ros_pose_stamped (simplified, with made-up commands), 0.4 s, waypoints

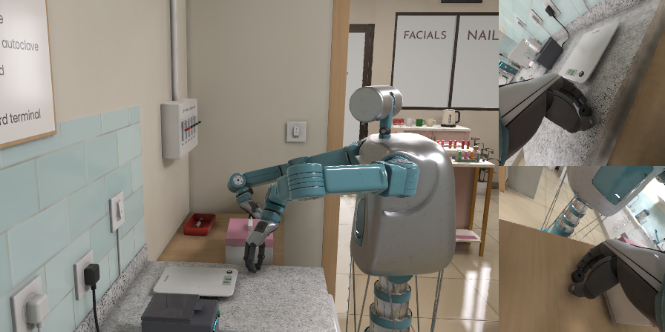R 497 -185 878, 0 0 -100, -79 62 0, 35, tips 15 22 124, 21 72 125, 4 72 125. L 471 222 927, 0 0 -100, -44 -90 0, 34, tips 15 -22 124, 21 -71 125, 4 -72 125. Base. Camera 369 1535 1508, 9 -98 -20, -100 -10 1
right_pose: {position: {x: 0.4971, y: -0.1852, z: 0.8775}, orientation: {x: 0.438, y: -0.899, z: -0.002, w: 0.000}}
right_gripper: {position: 0.0350}
right_thumb: {thumb_x: 0.0149, thumb_y: 0.0217, thumb_z: 0.1242}
right_index: {index_x: 0.0211, index_y: 0.0718, index_z: 0.1253}
right_middle: {middle_x: 0.0040, middle_y: 0.0716, middle_z: 0.1254}
left_pose: {position: {x: 0.4706, y: 0.2218, z: 0.9270}, orientation: {x: 0.975, y: -0.224, z: -0.001, w: 0.000}}
left_gripper: {position: 0.0342}
left_thumb: {thumb_x: 0.0153, thumb_y: -0.0224, thumb_z: 0.1241}
left_index: {index_x: 0.0207, index_y: -0.0714, index_z: 0.1255}
left_middle: {middle_x: 0.0040, middle_y: -0.0718, middle_z: 0.1254}
base: {forward: 0.0000, left: 0.0000, turn_left: 0.000}

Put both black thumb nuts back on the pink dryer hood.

right_pose: {position: {x: 0.4969, y: -0.1854, z: 0.8769}, orientation: {x: 0.434, y: -0.901, z: -0.001, w: 0.000}}
right_gripper: {position: 0.0221}
right_thumb: {thumb_x: 0.0149, thumb_y: 0.0302, thumb_z: 0.1242}
right_index: {index_x: 0.0211, index_y: 0.0638, index_z: 0.1253}
right_middle: {middle_x: 0.0040, middle_y: 0.0631, middle_z: 0.1254}
left_pose: {position: {x: 0.4705, y: 0.2219, z: 0.9267}, orientation: {x: 0.973, y: -0.230, z: 0.001, w: 0.000}}
left_gripper: {position: 0.0217}
left_thumb: {thumb_x: 0.0153, thumb_y: -0.0304, thumb_z: 0.1241}
left_index: {index_x: 0.0207, index_y: -0.0629, index_z: 0.1255}
left_middle: {middle_x: 0.0040, middle_y: -0.0633, middle_z: 0.1254}
base: {forward: -0.0001, left: -0.0001, turn_left: 0.000}
